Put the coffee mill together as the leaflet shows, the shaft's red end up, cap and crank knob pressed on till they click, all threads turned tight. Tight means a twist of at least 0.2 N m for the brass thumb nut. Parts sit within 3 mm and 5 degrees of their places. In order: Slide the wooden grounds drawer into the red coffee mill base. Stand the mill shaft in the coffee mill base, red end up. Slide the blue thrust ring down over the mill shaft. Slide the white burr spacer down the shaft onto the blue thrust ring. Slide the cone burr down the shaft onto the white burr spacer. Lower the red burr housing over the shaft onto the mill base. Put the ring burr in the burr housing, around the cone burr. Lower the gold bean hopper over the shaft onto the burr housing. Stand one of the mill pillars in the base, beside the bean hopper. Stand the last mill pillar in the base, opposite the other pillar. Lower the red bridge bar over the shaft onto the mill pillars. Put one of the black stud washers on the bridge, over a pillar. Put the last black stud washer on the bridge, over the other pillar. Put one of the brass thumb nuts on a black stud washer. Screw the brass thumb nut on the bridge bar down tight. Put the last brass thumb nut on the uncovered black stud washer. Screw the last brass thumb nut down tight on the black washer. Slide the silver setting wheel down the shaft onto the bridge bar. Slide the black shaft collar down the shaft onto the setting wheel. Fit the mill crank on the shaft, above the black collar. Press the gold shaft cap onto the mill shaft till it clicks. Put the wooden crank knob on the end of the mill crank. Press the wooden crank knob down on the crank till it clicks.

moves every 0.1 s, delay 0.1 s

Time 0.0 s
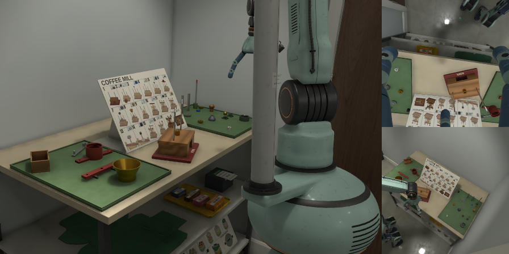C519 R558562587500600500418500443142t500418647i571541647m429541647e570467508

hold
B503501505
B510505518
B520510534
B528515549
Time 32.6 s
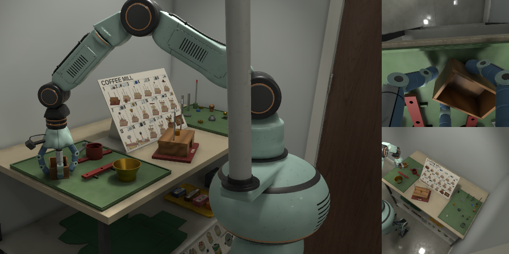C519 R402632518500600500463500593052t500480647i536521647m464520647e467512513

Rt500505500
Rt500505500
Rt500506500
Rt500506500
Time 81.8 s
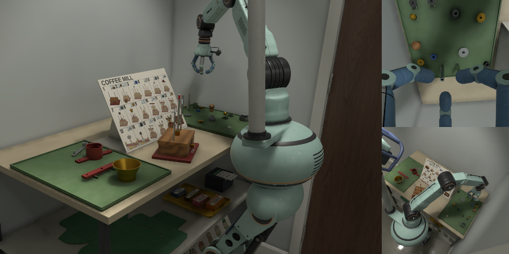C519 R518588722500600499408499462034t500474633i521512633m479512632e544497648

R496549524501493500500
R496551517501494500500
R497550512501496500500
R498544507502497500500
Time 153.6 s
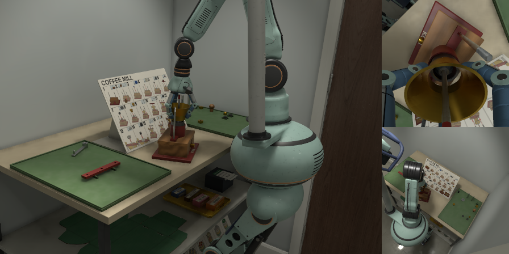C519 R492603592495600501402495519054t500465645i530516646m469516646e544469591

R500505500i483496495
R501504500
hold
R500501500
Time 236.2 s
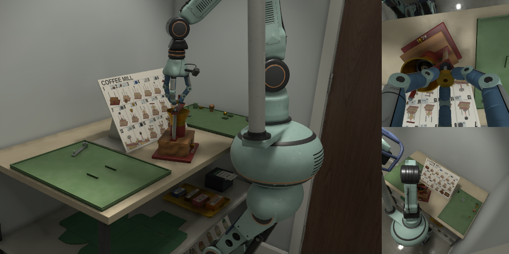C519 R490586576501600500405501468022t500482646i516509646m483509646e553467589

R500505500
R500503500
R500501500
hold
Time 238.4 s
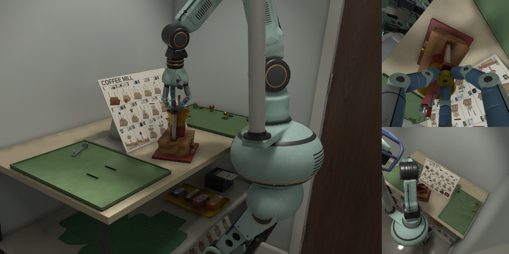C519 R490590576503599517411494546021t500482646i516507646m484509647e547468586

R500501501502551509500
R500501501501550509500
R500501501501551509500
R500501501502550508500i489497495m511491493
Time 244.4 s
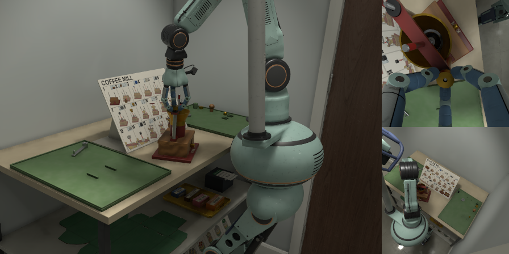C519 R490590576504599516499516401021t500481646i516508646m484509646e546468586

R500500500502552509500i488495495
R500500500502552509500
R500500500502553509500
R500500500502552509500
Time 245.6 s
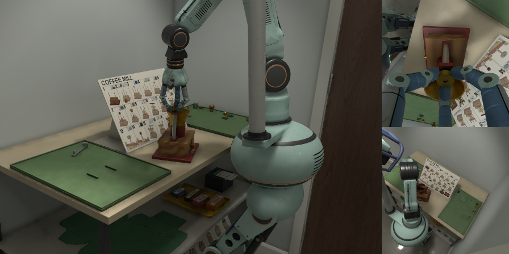C519 R490590576503599516436489576021t500482646i516508646m483509647e547468586

R499501500502553509500
R499501500502553509500m513494494
R499501501502552509500
R499501501502553509500
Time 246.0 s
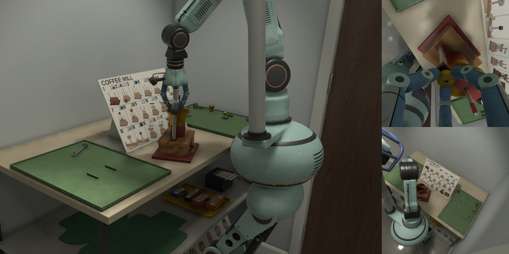C519 R490590576503599516512484598021t500482645i516509647m484509647e546468586

R499501501502549508500
R499501501502530505500
hold
hold
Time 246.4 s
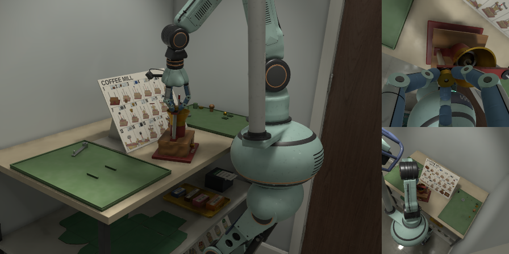C519 R490590576503599517556485581021t500483645i517509647m484509646e546468586

hold
R500500501500497500500t500503499i493497497m506497497
R500500501500491499500t500501500i499500500m501500500
R499501501499473495500t500498500i502501500m498501500
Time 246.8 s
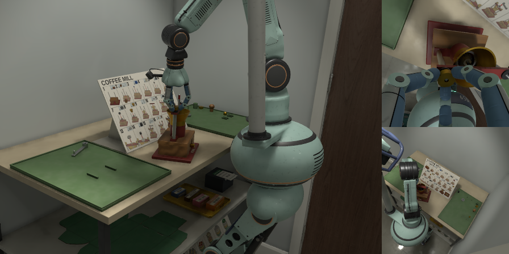C519 R490590576503599516552485584022t500482646i517509648m483509647e547468586

R499501501499456492500t500496500i504502500m497502500
R500501501499448492500t500496500m498502500
R500500500498446491500
R500500500498448491500i502501499m498501500
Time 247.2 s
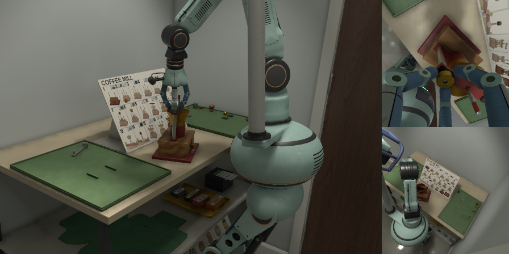C519 R489590576503599517480484597030t500478646i521511648m480511647e546468586

R500500500498448491500t500499500
R500500500498448491500t500499501
R500500500498447491500t500498501i500501500
R500500500498447491500
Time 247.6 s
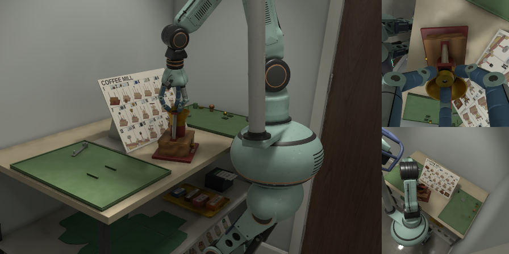C519 R489590576503599516415494553033t500476646i522512647m479512647e546468586

R500500500499447491500
R500500500499448491500
R500500500498448491500
R500500500498447491500
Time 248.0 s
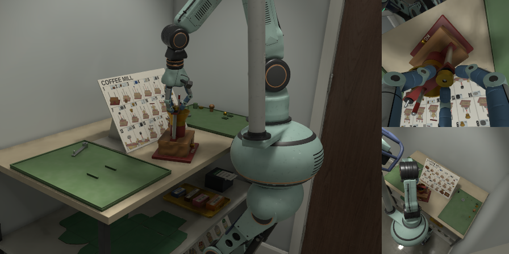C519 R489590576503599516406508466033t500476647i521513647m479512647e546468586

R500500500498448491500
R500500500498447491500
R500500500498447491500
R500500500499448491500
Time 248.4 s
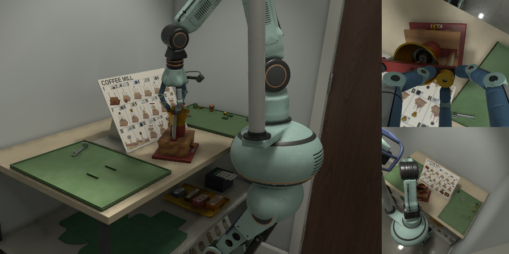C519 R490590576503599516453516413033t500476647i521513647m479512647e546468586

R500500500499448492500
R500500500498448491500
R500500500498448491500
R500500500498447491500
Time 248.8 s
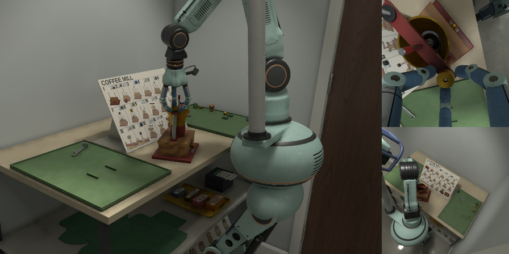C519 R490590576503599516531515406033t500476647i521513647m479512647e546468586

R500500500498447491500
R500500500498447491500
R500500500499448492500
R500500500499448492500
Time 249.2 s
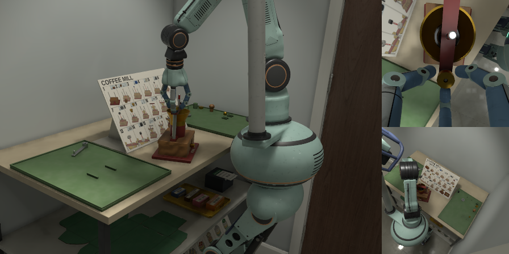C519 R489590576503599517591504458033t500476647i521513647m479512647e546468586

R500500500498451492500
R500500500499470495500
R500500500500489498500
hold
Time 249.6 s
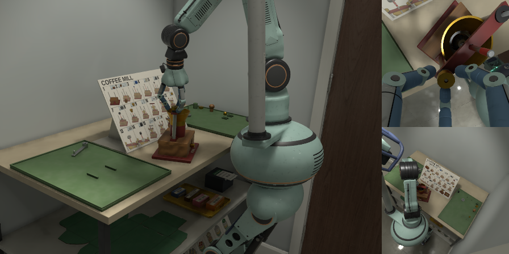C519 R490590576503599517600496504033t500476647i521513647m479512647e546468586

hold
R500500500500502500500t500505500i496497500m505497500
R500500500500503501500
R500500500500505501500t500505500i495497500m505497500
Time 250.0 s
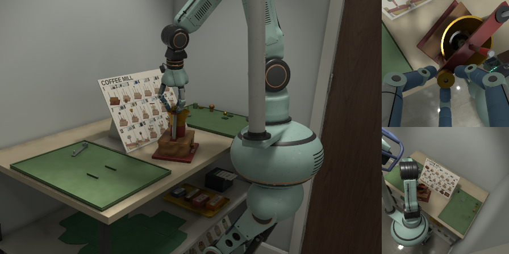C519 R489590576503599517600497502027t500479647i519511647m482510647e546468586

R500500500500509501500t500505500i495497500m505497500
R500500500501525504500t500501499i498499499m502499499
R500500500501543508500t500504498i494498497m506496497
R500500500502550509500t500507496i490496494m510493494
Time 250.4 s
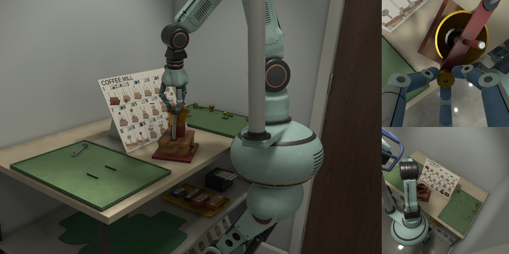C519 R490590576503599517594503465023t500481646i518509647m484510647e546468586

R500500500502553509500t500509496i487495494m511492493
R500500500502553509500i488496495m511492494
R500499500502552509500
R499500500502552509500i489497496
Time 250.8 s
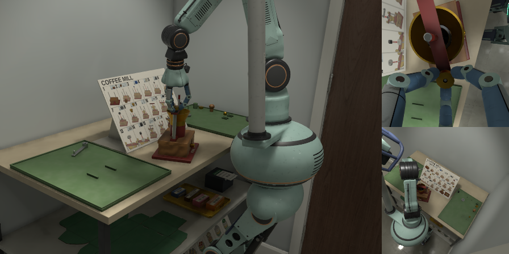C519 R490590576503599517538515409021t500482646i517508646m484510647e546468586

R499500500502552509500m511491494
R499499500502552509500i489498495m510491494
R499499500502552509500
R499500500502552509500
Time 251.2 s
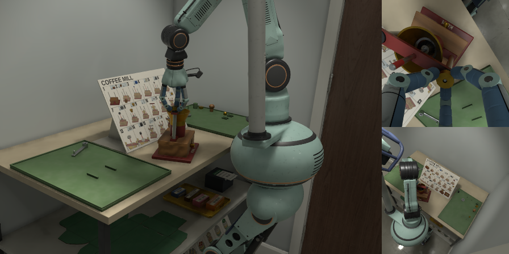C519 R490590576503598517460517410021t500482646i516508645m484509647e546468585

R499500500502553510500
R499499500502553510500i490499497
R499499500502552509500
R499500501502552509500
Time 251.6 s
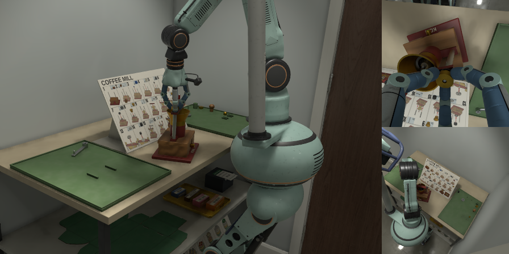C519 R490590576503598517406509468021t500482646i516508645m483509647e546468585

R499500501502552509500
R499500501502552509500
R499500501502552509500
R500500501502552510500
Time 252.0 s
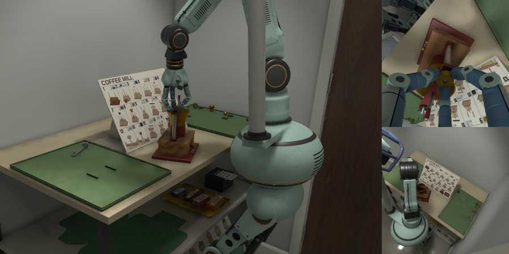C519 R490590576504599517411496545021t500482646i516508645m483509647e546468586

R500500501502552510500
R500500501502552509500
R500500501502553509500
R500500501502552509500
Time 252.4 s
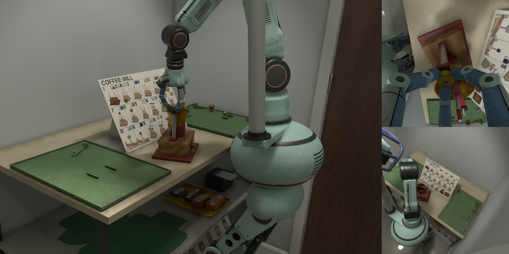C519 R490590576503599516472485595021t500483645i516509646m483509647e546468586

R500500501502552509500
R500501501502552509500
R500501501502550508500
R500501501502530505500
